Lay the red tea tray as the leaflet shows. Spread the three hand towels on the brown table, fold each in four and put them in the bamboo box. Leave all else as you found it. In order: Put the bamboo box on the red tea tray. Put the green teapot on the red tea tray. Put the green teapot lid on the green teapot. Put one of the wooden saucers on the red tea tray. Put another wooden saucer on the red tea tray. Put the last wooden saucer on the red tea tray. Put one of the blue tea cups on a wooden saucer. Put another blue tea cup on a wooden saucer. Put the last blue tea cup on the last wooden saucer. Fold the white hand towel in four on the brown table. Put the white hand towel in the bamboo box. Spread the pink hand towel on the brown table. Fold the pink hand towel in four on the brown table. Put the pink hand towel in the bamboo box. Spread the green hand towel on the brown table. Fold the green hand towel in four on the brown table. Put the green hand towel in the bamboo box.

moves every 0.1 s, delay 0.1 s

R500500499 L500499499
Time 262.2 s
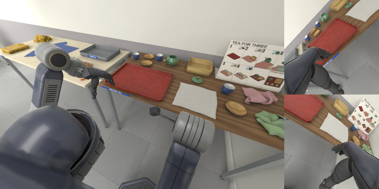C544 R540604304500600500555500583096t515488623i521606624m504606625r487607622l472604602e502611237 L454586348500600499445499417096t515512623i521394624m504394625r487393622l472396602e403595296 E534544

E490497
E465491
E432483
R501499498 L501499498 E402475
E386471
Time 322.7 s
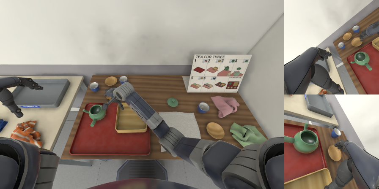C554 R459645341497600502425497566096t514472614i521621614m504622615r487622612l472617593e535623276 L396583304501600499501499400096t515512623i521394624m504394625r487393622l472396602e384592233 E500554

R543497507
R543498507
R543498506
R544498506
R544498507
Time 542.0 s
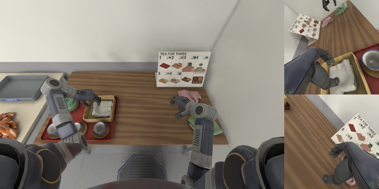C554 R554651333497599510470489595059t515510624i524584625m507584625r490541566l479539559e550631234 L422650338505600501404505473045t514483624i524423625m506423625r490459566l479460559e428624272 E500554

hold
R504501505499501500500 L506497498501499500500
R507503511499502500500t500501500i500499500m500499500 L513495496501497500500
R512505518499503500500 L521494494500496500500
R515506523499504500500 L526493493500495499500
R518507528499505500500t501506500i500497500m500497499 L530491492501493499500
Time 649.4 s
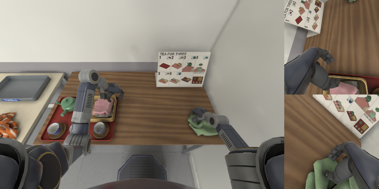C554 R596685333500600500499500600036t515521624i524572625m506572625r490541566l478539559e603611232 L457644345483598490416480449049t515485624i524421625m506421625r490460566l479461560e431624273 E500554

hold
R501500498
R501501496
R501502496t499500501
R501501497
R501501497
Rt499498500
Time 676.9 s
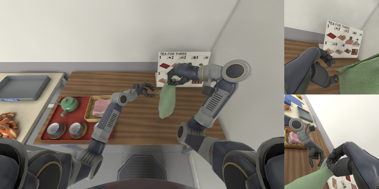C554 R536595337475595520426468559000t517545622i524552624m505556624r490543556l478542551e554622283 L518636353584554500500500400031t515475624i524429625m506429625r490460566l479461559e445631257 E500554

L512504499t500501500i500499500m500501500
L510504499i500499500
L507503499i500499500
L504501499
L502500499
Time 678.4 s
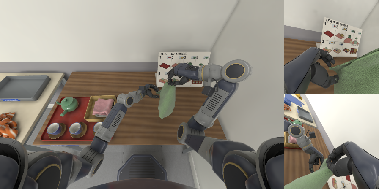C554 R536595337475595520426468559000t517545622i524552624m505556624r490543556l478542551e554622283 L525639353584554500501500400032t515477624i524429625m506430625r490460567l479461559e446631259 E500554

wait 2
L500499500t500497500i500501500m500501500r500500499
L501499501t501490498i500505499m500505498r500499498l500499499
L502499501t500495500i500505500m500505500r500499500l500499500
L502499501t500497500i500504500m500504500l500500501
L502499501t499499501i500503501m500503501r500500501
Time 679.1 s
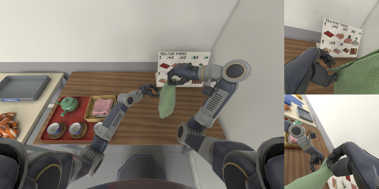C554 R536595337475595520426468559000t517545622i524552624m505556624r490543556l478542551e554622283 L525639354584554501501500400021t516470623i524433625m506434624r490459565l479461559e446631259 E500554

L502499501t500499500i500501500m500501500
Lt501489497i499505498m500505498r500500498l500500498
Lt500497499i500503499m500502499r500500499l500500499
Lt501491498i499506499m500505499r500500498l500500498
Lt499502502i501501501m500502501r500500501l500500501
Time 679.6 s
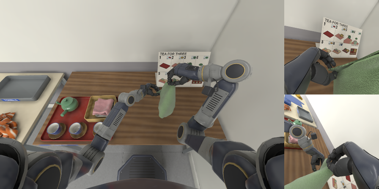C554 R536595337475595520426468559000t517545622i524552624m505556624r490543556l478542551e554622283 L526639355584554500501500400010t516464623i523439624m506438624r490459565l479461559e446630261 E500554

Lt500503501i500498501m500499501
Lt500492498i500504499m500504499r500500499l501500500
Lt502479492i498511497m499510496r500500497l501500497
Lt503476489i498513495m499512494
Lt502481491i498511496m499510496r500500497
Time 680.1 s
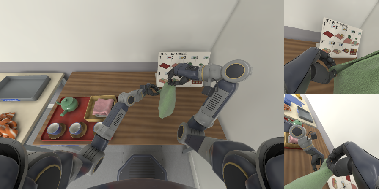C554 R536595337475595520426468559000t517545622i524552624m505556624r490543556l478542551e554622283 L526639355584554501501500400003t516460622i523442624m506442624r490460565l479461559e446630261 E500554

Lr500500497l501500498
Ll501499498
Lt503481491i499511496r500500497l500499498
Li499512496m500509496l500500498
Lt503480491r500499497l500500498
Ll500499498
Lt502479491m500509496
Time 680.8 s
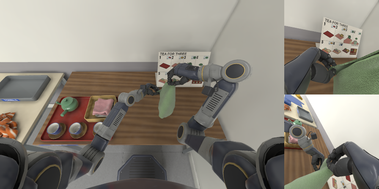C554 R536595337475595520426468559000t517545622i524552624m505556624r490543556l478542551e554622283 L526639355584554501501500400000t516457622i524444625m505446623r490459558l479460552e446630261 E500554

Li497512495r499499499l500499499
Lt502479490m500510495r499499499l500499499
hold
Lr500499499
R500499498500499500500 L497499498m501510495
R500500496 L495499496r500499499
R500500495500498500500e506501498 L492498495500499501500
R499500494500497500500e509502497 L490498493500499502500t502479490
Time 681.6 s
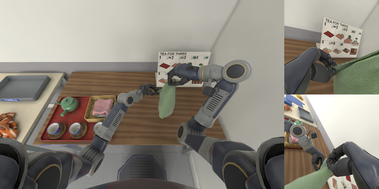C554 R536595336474595519425468558000t517545622i524552624m505556624r490543556l478542551e554622283 L525639354584554501501500400000t516456622i524444625m506447624r490457556l478458551e446630260 E500554

R500500493500497499500e509502497 L489498492500500503500i496513495
R500501493500497499500e508502497 L488497492
R500501493500497500500e507502497 L487497491500500502500i497513495
R499501493500497500500e507502496 L487497491500500503500
R499501493500497500500e507501496 L487497491500500503500
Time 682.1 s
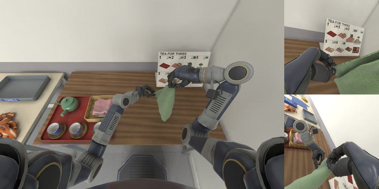C554 R536596333474595518422469554000t517545622i524552624m505556624r490543556l478542551e558623281 L519638351582557501501500400000t516456622i523444625m506447624r490457556l478458551e445631255 E500554

R500502494500497500500e506501496 L487497491500500503500t502478490i497513495m499510495
R500502493500497499500e505501497 L487496491500500503500
R500502493499497499500e505501497 L488496491500501503500t502478489
R499502494500497500500e505501496 L488496491500501503500i497514494m500511494
R499503494500497500500e505502496 L488496491500500502500
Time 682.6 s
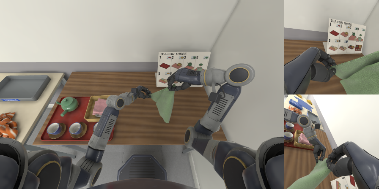C554 R536597330474595516418470549000t517545622i524552624m505556624r490543556l478542551e561624279 L512637346578562501501500400000t516456623i524444625m505447624r490457556l478458551e446632250 E500554

R499503493500497499500e504501497 L488496491500500502500
R499502493500497499500e504501496 L488496491500500503500t502477489
R499502494500497500500e504501496 L488495491500500503500
R499503494500497500500e503501496 L488495491500500503500
R499504494499497499500e502501496 L488495490500500503500
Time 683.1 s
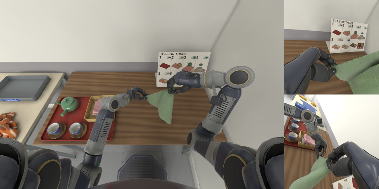C554 R536599327474595515416470545000t517545622i524552624m505556624r490543556l478542551e564624277 L506635342575566501501500400000t517456623i525444625m507447624r490457556l478458551e446632245 E500554

R499503494500497499500e503501496 L489495490500500503500
R499503494500497500500e502502496 L489495491
R498504494500497500500e502502496 L489495490500501502500
R498504494500497499500e502502496 L488494490500501503500
R498503494500497499500e501501496 L489494490500500503500
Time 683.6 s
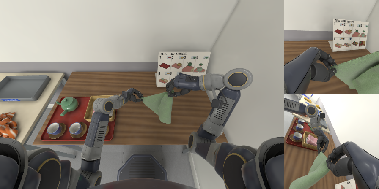C554 R535601324474596512413471540000t517545622i524552624m505556624r490543556l478542551e565625274 L499632336572570501501500400000t517456623i525444625m507447624r490457556l478458551e447632241 E500554

R498504494500497500500e501501496 L489495490500500503500
R498504494500497500500e501502495 L489495490500500503500
R498504494500497500500e501502496 L490494491500500503500
R497504495500497499500e500501496 L490493490500500503500
R497505495500497499500e500501496 L490494490500500502500
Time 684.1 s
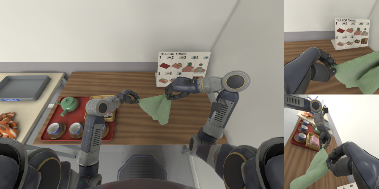C554 R534604322474596511411472534000t517545622i524552624m505556624r490543556l478542551e565626272 L493629332568574501501500400000t517456623i525444625m507447624r490457556l478458551e448632238 E500554

R497505494500497499500 L490494490500500502500
R497505494499497500500 L490494490500500503500
R497504495499497500500 L490493490500500503500
R496505495500497500500 L491494490500500503500
R496505495500497499500 L491494490500500503500
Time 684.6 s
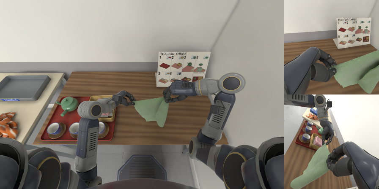C554 R533607320474596508409473530000t517545622i524552624m505556624r490543556l478542551e565627269 L488626327564577501502501400000t517456623i525444625m507447624r490457556l478458551e449631235 E500554

R496505495500497499500 L491493489500501503500
R496505494e503502493 L491493489500501502500
R496505494500498500500e504502492 L492493490500500502500
R496505495500497500500e503501494 L492493490500500503500
R496506495500496499500 L492493490500500503500
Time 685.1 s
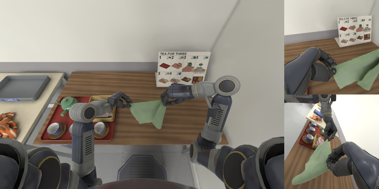C554 R531610317475596507407474526000t517546622i524552624m505556624r490543556l478542551e565628266 L484623322561580501501501400000t517456623i525444625m507447624r490457556l478458551e450631234 E500554

R496506495500497499500 L492493490500500503500
R495505495500497500500 L492493489500500503500
R495505495500497500500 L492493489500500502500
R495505495500497499500 L492493489500500502500
R494505495500498499500 L493493490500500503500
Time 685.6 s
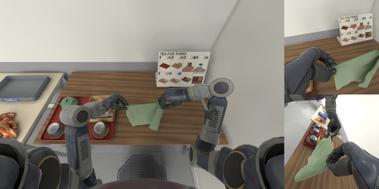C554 R528613315475597505405474519000t518546622i524552624m505556624r490543556l478542551e564629263 L479619316556583501501501400000t517456623i525444625m507447624r490457556l478458551e451631233 E500554

R495505495500498500500 L494494491
R496504496500498500500 L495494493500500502500
R497503497 L497496494
R498502498500499499500 L498497496
hold
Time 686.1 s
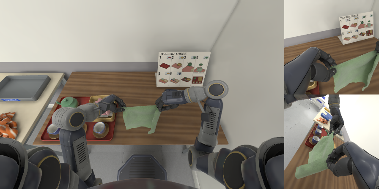C554 R525616313475597504405475516000t518546622i524553624m505556624r490543556l478542551e563630261 L476617313553585502502501400000t517456623i525444625m507447624r490457556l478458551e451631233 E500554

hold
L499499499
hold
hold
hold
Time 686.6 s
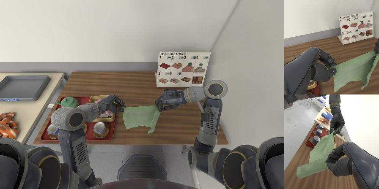C554 R525616313476597504404475515000t518546622i524553624m505556624r490543556l478542551e563630261 L476616313553585501501501400000t517456623i525444625m507447624r490457556l478458551e451631233 E500554

hold
hold
hold
hold
hold
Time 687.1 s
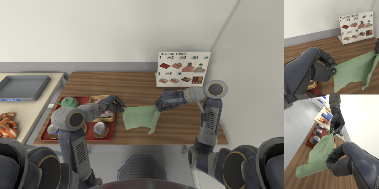C554 R525616313476597504404475515000t518546622i524553624m505556624r490543556l478542551e563630261 L476616313553585501501501400000t517456623i525444625m507447624r490457556l478458551e451631233 E500554

hold
hold
hold
hold
R501501499500499500500 L500498500500501501500
R502503500500498499500 L502496500501501501500
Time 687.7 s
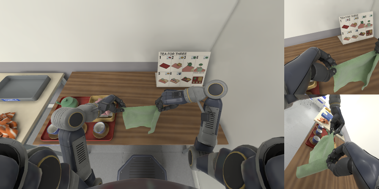C554 R525616313476597504404475515000t518546622i524553624m505556624r490543556l478542551e563630261 L476616313553585501501501400000t517456623i525444625m507447624r490457556l478458551e451631233 E500554

R504505501500497498500 L503493501502502501500
R504506502500495498500 L505491501503502502500
R504507502500494498500 L506490502503503502500
R504508502500494498500 L507489502503503502500
R504508503500494497500e508498504 L508488502504503502500
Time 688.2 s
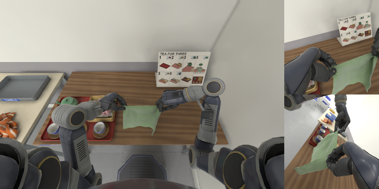C554 R526619314478597503403477509000t518546622i524553624m505556624r490543556l478542551e564629263 L478614313551586502498504400000t517456623i525444625m507447624r490457556l478458551e449632239 E500554

R503508503500494497500e511497504 L508488502504503502500
R503508503500494498500i497490496e509497504 L508488502503503502500
R503508503500494498500e507498505 L509489502503503502500
R502508503501494497500e507498505 L510489502504504502500
R501508503501494497500e507497505 L510489502504504502500
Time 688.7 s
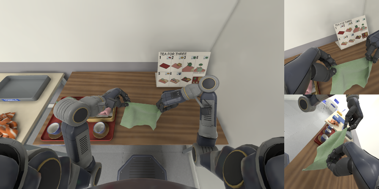C554 R528624316482598500402482496000t518546622i524553624m505556624r490543556l478542551e568628265 L483608316547588505492510401000t517456623i525444625m507447624r490457556l478458551e446632249 E500554

R501507502500494497500m500487494e506497506 L510489502503503502500
R501507502500493498500e505497506 L510490502503503502500
R500507503500493498500e505497506 L511490502504503502500e495496519
R499507503500494497500e505497506 L511490502504503502500
R499506502500495497500e506497506 L509491502503503501500
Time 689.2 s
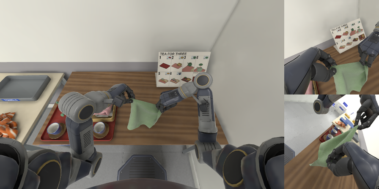C554 R529628318487599498402486484000t517546622i524553624m504556624r490543556l478542551e571626268 L488602318543590508485516402000t517456623i525444625m507447624r490457556l478458551e444631259 E500554

R499505501500496498500e506497505 L508493501502503501500
R500503501500497499500e506497503 L506495500502502501500
R500502500e506497502 L504496499
R500501499500499499500
hold
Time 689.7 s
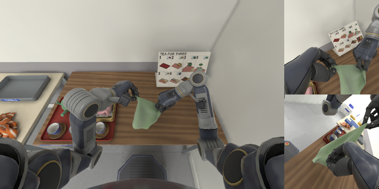C554 R529630319490599497403489477000t517546622i524553624m504556624r490543556l478542551e574625270 L492600319541591510481519404000t517456623i525444625m507447624r490457556l478458551e443629265 E500554

R499500499500500500500
hold
R500500499
hold
hold
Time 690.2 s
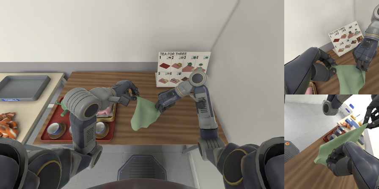C554 R529630319490599497403490477000t517546622i524553624m504556624r490543556l478542551e574625270 L492599319541591510481519404000t517456623i525444625m507447624r490457556l478458551e443629265 E500554

hold
hold
hold
hold
hold
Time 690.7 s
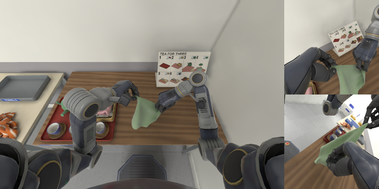C554 R529630319490599497403490477000t517546622i524553624m504556624r490543556l478542551e574625270 L492599319541591510481519404000t517456623i525444625m507447624r490457556l478458551e443629265 E500554

hold
hold
hold
hold
hold
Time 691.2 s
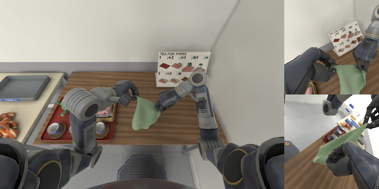C554 R529630319490599497403490477000t517546622i524553624m504556624r490543556l478542551e574625270 L492599319541591510481519404000t517456623i525444625m507447624r490457556l478458551e443629265 E500554

hold
hold
hold
hold
hold
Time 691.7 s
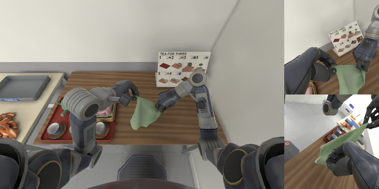C554 R529630319490599497403490477000t517546622i524553624m504556624r490543556l478542551e574625270 L492599319541591510481519404000t517456623i525444625m507447624r490457556l478458551e443629265 E500554

hold
hold
hold
hold
hold
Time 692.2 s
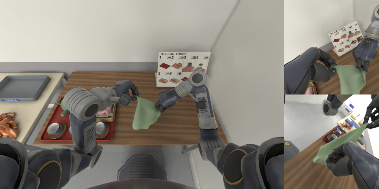C554 R529630319490599497403490477000t517546622i524553624m504556624r490543556l478542551e574625270 L492599319541591510481519404000t517456623i525444625m507447624r490457556l478458551e443629265 E500554

hold
hold
hold
hold
hold
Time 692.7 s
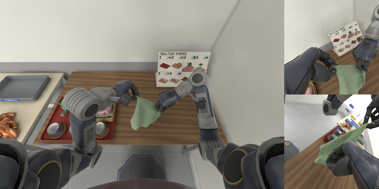C554 R529630319490599497403490477000t517546622i524553624m504556624r490543556l478542551e574625270 L492599319541591510481519404000t517456623i525444625m507447624r490457556l478458551e443629265 E500554

hold
hold
hold
hold
hold
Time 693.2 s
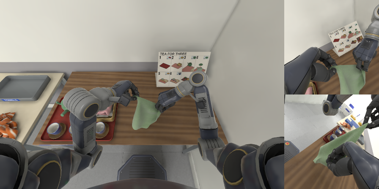C554 R529630319490599497403490477000t517546622i524553624m504556624r490543556l478542551e574625270 L492599319541591510481519404000t517456623i525444625m507447624r490457556l478458551e443629265 E500554

hold
hold
hold
hold
hold
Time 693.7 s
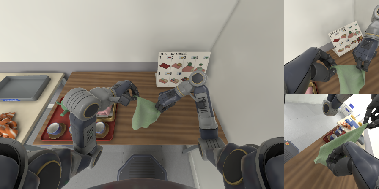C554 R529630319490599497403490477000t517546622i524553624m504556624r490543556l478542551e574625270 L492599319541591510481519404000t517456623i525444625m507447624r490457556l478458551e443629265 E500554

hold
hold
R500499498 L498500499
R501499497e505499500 L497502498499499499500
R502498497e508498500 L496505497498498498500
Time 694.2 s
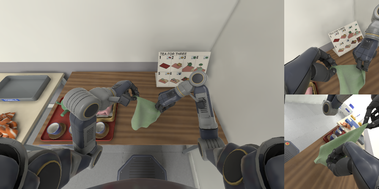C554 R529630319490599497403490477000t517546622i524553624m504556624r490543556l478542551e574625270 L492599319541591510481519404000t517456623i525444625m507447624r490457556l478458551e443629265 E500554

R503497497501499499500e508497500 L495507496498498498500
R503497496e507497500 L494508496498498498500
R503497495500499499500e507497500 L493509495497497498500
R503496495e507497501 L493510495496497498500
R502496496500499499500e507497501 L493510496497497498500
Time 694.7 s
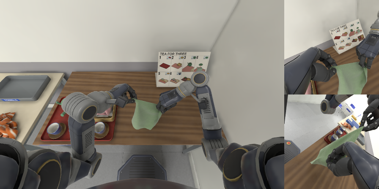C554 R530629318491600498403491475000t517546622i524553624m504555624r490543556l478542551e578624270 L490604317544589508486515402000t517456623i525444625m507447624r490457556l478458551e444631256 E500554

R502496496e507497501 L494511496497497498500
R502495495500499499500e508497501 L494511496497497498500
R502495495e508496501 L494511496497497498500
R501495495501499499500e508496501 L495511496496497498500
R501495496e508496502 L495511496496497498500
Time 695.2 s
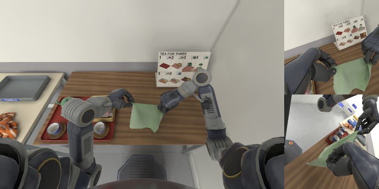C554 R532627316493600498404492474000t517546622i524553624m504555624r490543556l478542551e582622270 L487610316547588505492510401000t517456623i525444625m507447624r490457556l478458551e446632245 E500554

R501495496e508496502 L495511495497497498500
R500495496500499499500e507495502 L496511495497497498500
R500495495e507495502 L497511496497497498500
R499495496e508495502 L497510497497497498500
R499496497e508495502 L497508497498498498500
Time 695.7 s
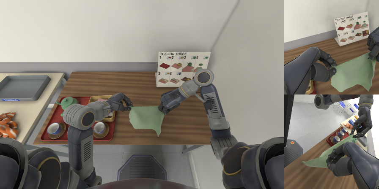C554 R532624314494600499404494473000t517546622i524553624m504555624r490543556l478542551e586620271 L485616314551586502498503400000t517456623i525444625m507447624r490457556l478458551e449631236 E500554

R500497497500499499500e507495502 L498505497499498499500
Re506496502 L499504497499499499500
R499499498
hold
hold
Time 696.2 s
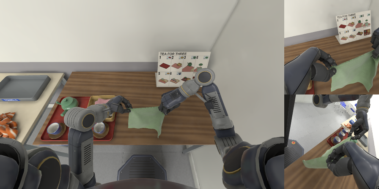C554 R532623313495600499404495472000t517546622i524553624m504555624r490543556l478542551e589617272 L484619313553585501501500400000t517456623i525444625m507447624r490457556l478458551e450631231 E500554

L499500499
hold
hold
hold
hold
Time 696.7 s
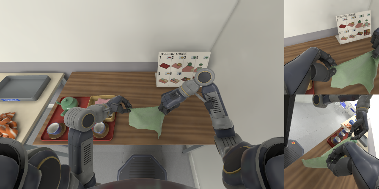C554 R532623313495600499404495472000t517546622i524553624m504555624r490543556l478542551e589618272 L484619313553585501500501400000t517456623i525444625m507447624r490457556l478458551e450631231 E500554

R499499499
hold
hold
hold
hold
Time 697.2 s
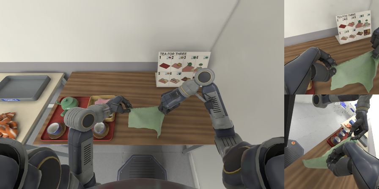C554 R532623313495600499404495472000t517546622i524553624m504555624r490543556l478542551e589617272 L484619313553585501501500400000t517456623i525444625m507447624r490457556l478458551e450631231 E500554

hold
hold
hold
hold
hold
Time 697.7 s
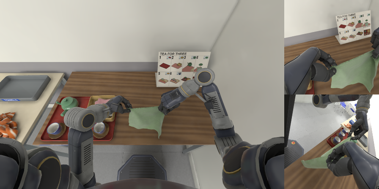C554 R532623313495600499404495472000t517546622i524553624m504555624r490543556l478542551e589617272 L484619313553585501500500400000t517456623i525444625m507447624r490457556l478458551e450631231 E500554

hold
hold
R499502500e504498499 L500502499
R499504500e506497498 L499504499
R499507500e505498498 L498507499
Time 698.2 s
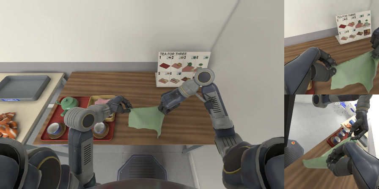C554 R532623313495600499404495472000t517546622i524553624m504555624r490543556l478542551e590617272 L484619313553585501500501400000t517456623i525444625m507447624r490457556l478458551e450631230 E500554

R499509501500499500500e505498498 L498509500
R498510502e505498499 L497510502499499501500
R497510503501499500500e504497500 L496510503
R496510504e504497501 L496511505
R496509505500499500500e504496503 L496510505
